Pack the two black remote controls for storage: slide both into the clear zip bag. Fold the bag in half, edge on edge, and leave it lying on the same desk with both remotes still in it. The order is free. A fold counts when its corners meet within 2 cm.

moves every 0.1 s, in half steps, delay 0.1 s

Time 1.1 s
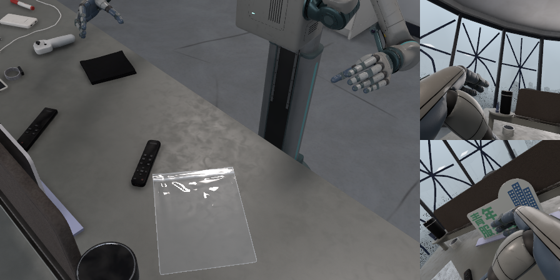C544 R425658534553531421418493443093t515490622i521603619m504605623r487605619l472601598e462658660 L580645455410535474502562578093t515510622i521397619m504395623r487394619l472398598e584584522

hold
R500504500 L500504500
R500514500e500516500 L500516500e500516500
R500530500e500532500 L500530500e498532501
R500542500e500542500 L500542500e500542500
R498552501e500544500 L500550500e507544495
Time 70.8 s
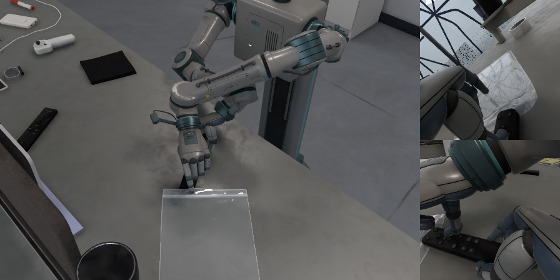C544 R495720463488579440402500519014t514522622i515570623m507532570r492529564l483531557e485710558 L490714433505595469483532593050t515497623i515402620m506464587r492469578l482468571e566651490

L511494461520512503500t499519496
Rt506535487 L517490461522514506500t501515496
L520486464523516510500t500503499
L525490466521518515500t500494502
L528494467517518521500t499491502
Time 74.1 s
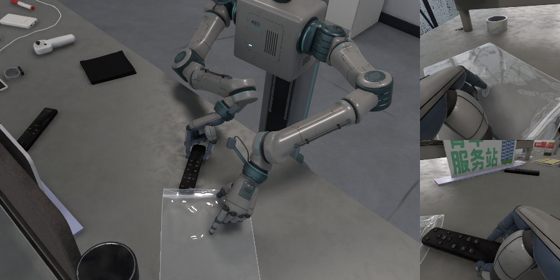C544 R494720462488579440402500519014t514522622i515570623m507532570r492529564l483531557e485710558 L508724415451586514520496598065t517511622i516397619m506464587r492469578l482468571e612672477

R494504490500498500500
R494502485500496500500 Lt495498499
R494500485 Lt495498500
R494500485500498500500
R493500483500496500500
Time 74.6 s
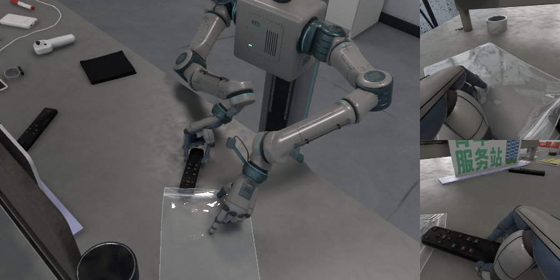C544 R493721459490579440401500517014t514522622i515570623m507532570r492529564l483531557e487711558 L508724415451586514520496598065t516510621i516396618m506464587r492469578l482468571e611672477

R493500483
R492500484500498500500 Li500501500
R493500483500498500500 Lt494499500
R493500483500496500500
R493500483
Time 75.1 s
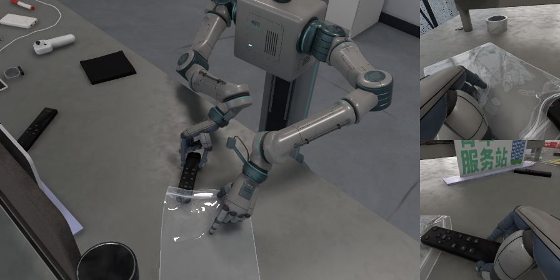C544 R491721455491580440401500514014t514522622i515570623m507532570r492529564l483531557e489710556 L508724415451586514520496598065t515510622i516397618m506464587r492469578l482468571e611672477

R494500485500498500500 Lt494498500
R494500485498498501500e512506497
R495500487498496501500
R496500491
hold
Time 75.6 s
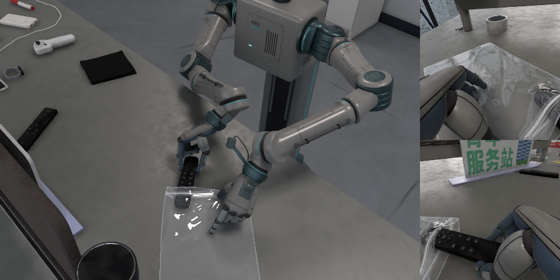C544 R489720451493579439401500511014t514522622i515570623m507532570r492529564l483531557e492711555 L508724415451586514520496598065t515510622i516397618m506464587r492469578l482468571e611673477

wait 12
Lt495497500
hold
hold
hold
R499502498
Re493492498
Re476472499
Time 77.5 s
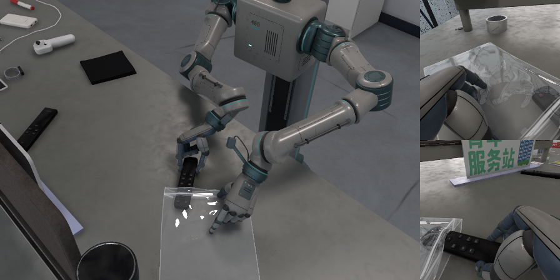C544 R489721451493579439401500511014t514522622i515570623m507532570r492529564l483531557e491710555 L508724416451586514520496598064t515509622i516397618m506464587r492469578l482468571e611673477

R500498500e462452498
Re462446498
Re467442498
Re471438498
Re480440497
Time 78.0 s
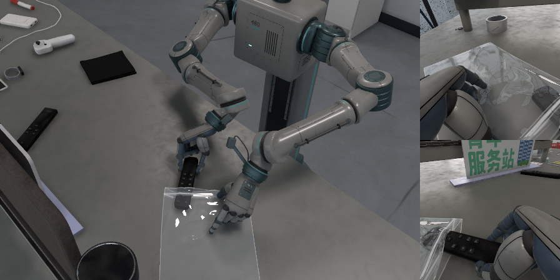C544 R489721451493579439401499511014t514522622i515570623m507532570r492529564l483531557e482696555 L508724415451586514520496598064t515509622i516397618m506464587r492469578l482468571e611673477

Re486440497
Re490438497
R497498499e495436498
Re501442497 Le500500500
hold
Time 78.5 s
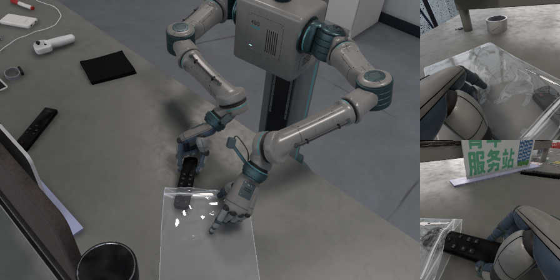C544 R489721450493579439401499511014t514522622i515570623m507532570r492529564l483531557e480679554 L508724415451586514520496598064t515509622i516397618m506464587r492469578l482468571e611672477

hold
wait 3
Lt496497501
hold
R499502503500498500500 L504506505497498499500
R496502506500494500500 L507506512497496499500
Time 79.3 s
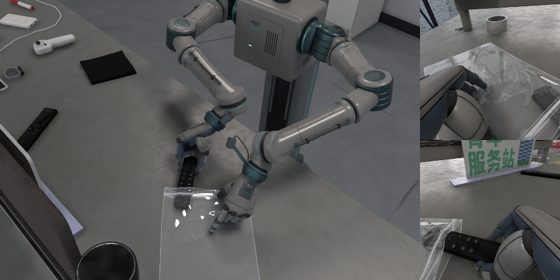C544 R489720451493579440401500511014t514522622i515570623m507532570r492529564l483531557e480679555 L508723415451586514520496598064t515509622i516397618m506464587r492469578l482468571e612672478

R494500507500490500500 L510508520499492498500t496498500
R492500507500488500500t505535486 L511508522500492500500
R492502507499488498500 L510508524498492501500t496500499
R492502507499488498500 L512508525497490499500t496501499
R493500509500486500500 L514508529499490498500
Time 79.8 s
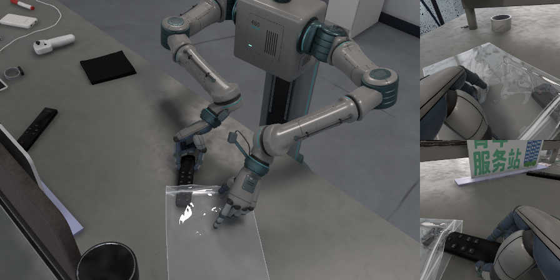C544 R488721453499579439400500501014t515522622i515570623m507532570r492529564l483531557e473680559 L510723421450586510513496599062t515507622i516397618m506464587r492469578l482468571e617671479

R493500509500484500500 L514508531499488498500
R493500509500484500500 L515508533499488498500t496501500
R493500509500484500500 L513506533499488498500
R492502507500482500500 L516506535500488500500
R494502507499482498500 L514506535498488501500
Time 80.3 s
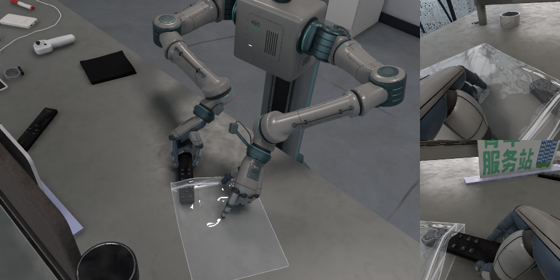C544 R486721455508579439401500486014t515522622i515570623m507532570r492529564l483531557e466681566 L514724429450586505502496600065t515510622i516397618m506464587r492469578l482468571e622670480

R497502508499482498500 L514506535497488499500t496499500
R497500508498482501500 L514508535499488498500
R497500508498484501500 L514508535499488498500
R497502508499484498500 L514506535499486498500
R498502505500484500500 L514506535499488498500e510506503
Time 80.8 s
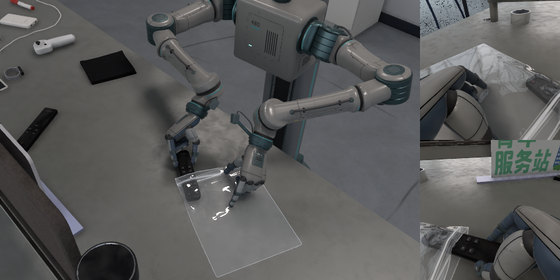C544 R486721458518579441404500470014t515522622i515570623m507532570r492529564l483531557e461683572 L518724438449586499491496599065t515510622i516397618m506464587r492469578l482468571e625670482

R498500505500484500500 L513506533499488498500
R500500504500484500500 L513508532499488498500
R501502504499486498500 L512508530499490498500t495499499
R501502504499488498500 L511508528499492498500
R503502503500488500500 L510506526499492498500
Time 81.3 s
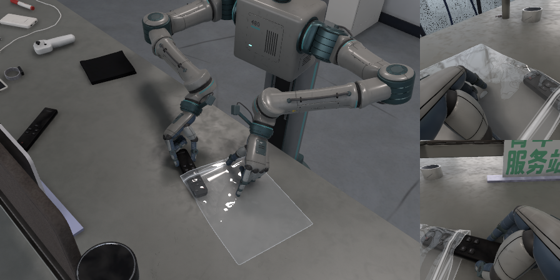C544 R486721459527578444410500457014t514522622i515570623m507532570r492529564l483531557e458685576 L521724446450586494480496598063t516508622i516397618m506464587r492469578l482468571e627670482

R504502505500490500500 L510506524499492498500
R503502503500492500500 L508506520499494498500
R503500501 L503506514499496498500t494501499
R500500500500498500500
Lt494502499
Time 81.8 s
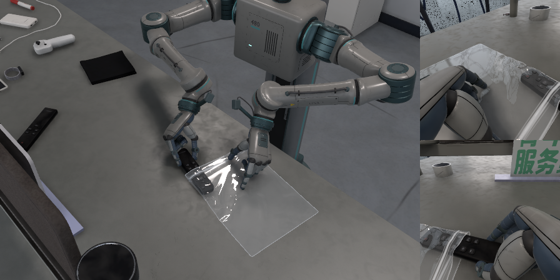C544 R487722460531578446413500450014t514522622i515570623m507532570r492529564l483531557e457686578 L523724451450586491474496597063t516508621i516397618m506464587r492469578l482468571e627670482

hold
hold
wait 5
Lt494502499i500502500
Li500503501
Lt495502499i500504501
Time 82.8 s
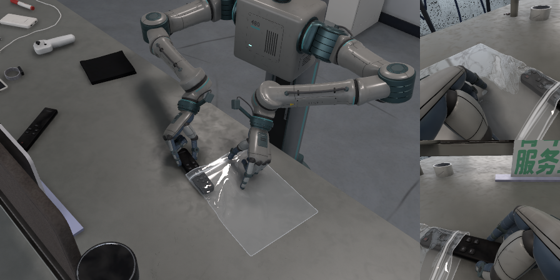C544 R487722460531578446414500450014t513522622i515570623m507532570r492529564l483531557e457686578 L523724451450586491474496597064t515509621i516398618m506464587r492469578l482468571e627670482

Rt507535486 Li500505502
Li500505502
Li500506502
Lt496501500
hold
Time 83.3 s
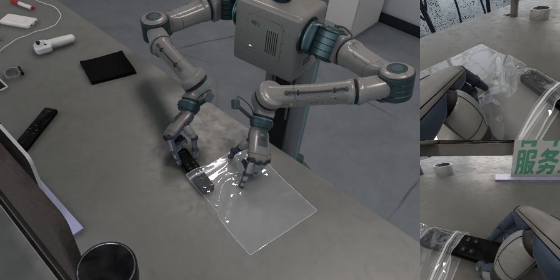C544 R487722460531578446414500450014t514522622i515570623m507532570r492529564l483531557e457686578 L523724451451586490474497597062t514510621i516403620m506464587r492469578l482468571e626670482

Lt497502500
Li499501500
Lt497502499
Li499500499
Li499500499
Lt498502499i499499499
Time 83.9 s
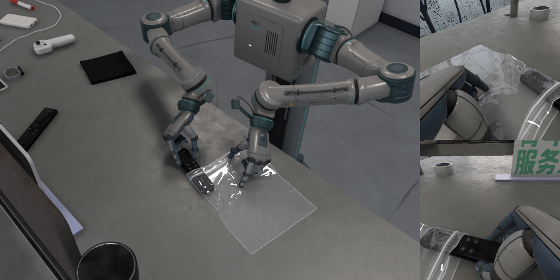C544 R487722460531578446414500450014t514522622i515570623m507532570r492529564l483531557e457686578 L523724451451586490475497597063t514511621i516403620m506464587r492469578l482468571e626670482

Li499500500
Li499501500
Li499503501
hold
Lt498501500i499504501
hold
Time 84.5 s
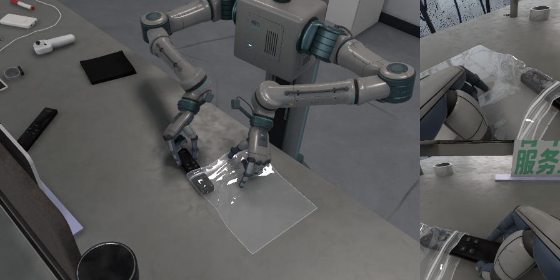C544 R487722460531578446414500450014t514522622i515570623m507532570r492529564l483531557e457686578 L523724451451586490475497597064t514513620i516404620m506464587r492469578l482468571e626670482

Lt499501500i499504501
hold
Lt499502499
hold
Li500503500
R499500498500502500500 Lt500501500
Li499502500
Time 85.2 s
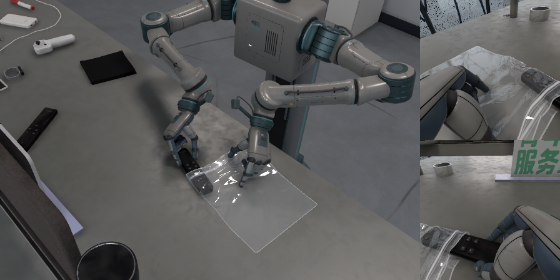C544 R487722460531578446413500450014t515522622i515570623m507532570r492529564l483531557e457686578 L523724451451586490475497597065t514514620i516406621m506464587r492469578l482468571e626670482

Lt500501500
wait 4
Li499503500
hold
Li499503501
Lt500501499i499503501
Li499504501
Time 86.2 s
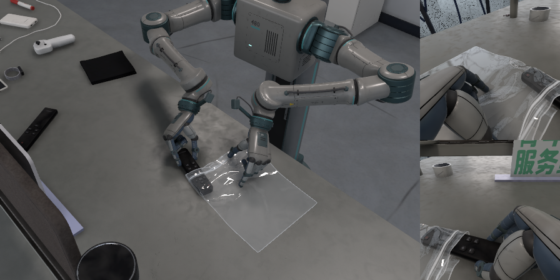C544 R487721460531578446413500450014t515522622i515570623m507532570r492529564l483531557e457686578 L523724451451586490475497597065t515515620i516406621m506464587r492469578l482468571e626670482

L502508499
Lt500497502i499503500
Lt500495503i499502500
hold
Lt499496501
Lt499496501
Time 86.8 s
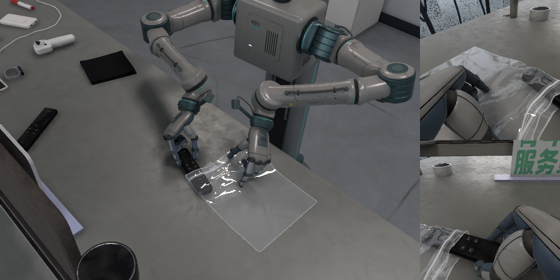C544 R487722460531578446413500450014t516522622i515570623m507532570r492529564l483531557e457686578 L523724451451586490475497597062t516512621i516406621m506464587r492469578l482468571e627670482

Lt498496501
hold
Lt498496501
hold
Lt497496500
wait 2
Lt497498501
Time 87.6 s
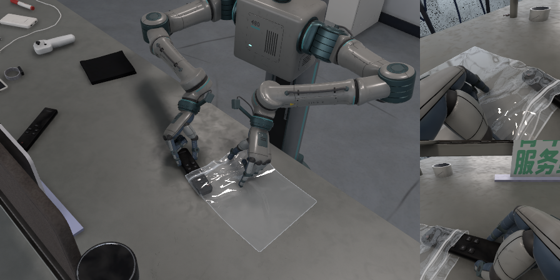C544 R487721460531578446413500450014t516522622i515570623m507532570r492529564l483531557e457686578 L523723451451586490475497597058t516508622i516406621m506464587r492469578l482468571e627670482

hold
Lt497499500
Lt496500500
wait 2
R498500501500498500500 Lt496500500
R499500503500494500500 L501510502502500499500
R497500503500492500500 Li499501500
R497500503500490500500 L500510500504500500500
R498500501500490500500 L500512500
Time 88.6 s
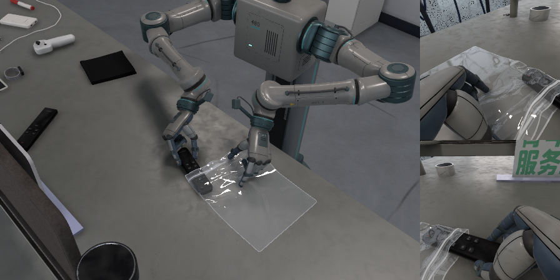C544 R487721461533578447415500447014t517522622i515570623m507532570r492529564l483531557e456686580 L523723451450586491475496597060t515510622i516406621m506464587r492469578l482468571e627670482

R499500498499490498500t502535486
R502502493499492498500 L502512499504500499500
R506502489500494500500
R511502485 Lt499499500
R512502482
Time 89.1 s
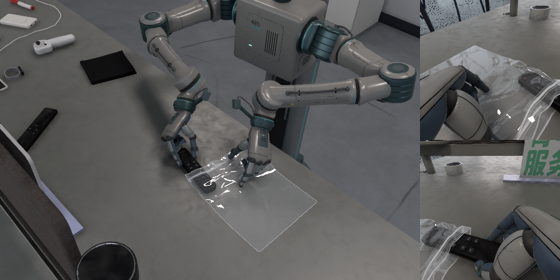C544 R488721460537578450420500440014t515522622i515570623m507532570r492529564l483531557e457687579 L523723451450586491475495597060t513510622i516406621m506464587r492469578l482468571e627670483

R512502480 Li499502501
R510500483e510504483 Lt500499500
R511500485e509504486 Li499502500
R506502489e507504491 Li499501500
Li498500499
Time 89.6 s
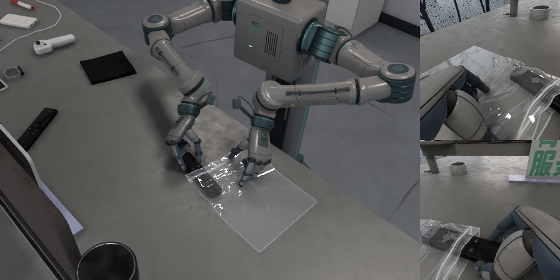C544 R491721455537578450420500440014t515522622i515570623m507532570r492529564l483531557e459687575 L523723451450586491475495597059t514510622i516407621m506464587r492469578l482468571e627670483

R499502498 Li498499500
Li498499499
L500512500t500500499
Lt501500500i499498499
hold
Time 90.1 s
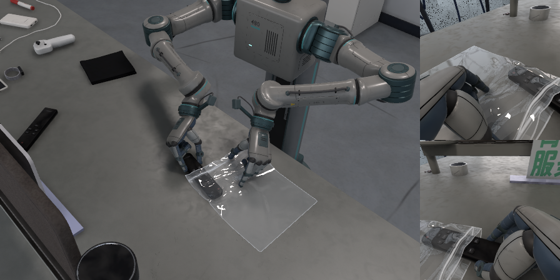C544 R491722455537578450420500440014t515522622i515570623m507532570r492529564l483531557e459687575 L523723451450586491475495597060t514509622i516405620m506464587r492469578l482468571e627670483

R499502496
hold
hold
Li499500500
Li498500500
Lt499500500
hold
hold
L502512499
hold
Lt500501500
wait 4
Lt499500500i498499500
Li498499499
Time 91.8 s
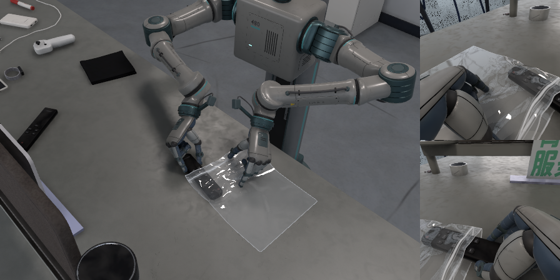C544 R491722455537578450420500440014t515522622i515570623m507532570r492529564l483531557e459688575 L523723451450586491475496597062t515511622i516405621m506464587r492469578l482468571e627670483

hold
Li498498499
hold
Li499499500
hold
hold
Lt499500499
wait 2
Lt499501500
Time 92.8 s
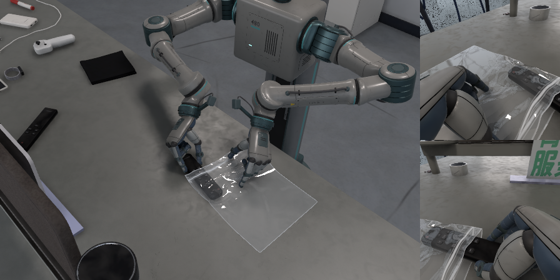C544 R491722455537578450420500440014t515522622i515570623m507532570r492529564l483531557e459688575 L523723451450586491475495597063t514512621i516404621m506464587r492469578l482468571e627670483

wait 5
Li498500500
hold
hold
Li498499499
hold
Lt501500500
hold
hold
Li498500500
L502510499i498501500
L502506499t499500500
L502500499t499499500i498502500
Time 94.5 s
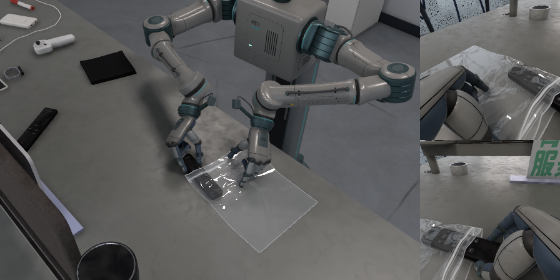C544 R491722455537578450420500440014t515522622i515570623m507532570r492529564l483531557e459688575 L523723451450586491475495597063t515512621i516404620m506464587r492469578l482468571e627670483

L502492499t500498501
L501486497502496499500
L499482496500492500500i500498500
L497484493498486501500i501493499
L499484487497480499500i502492499
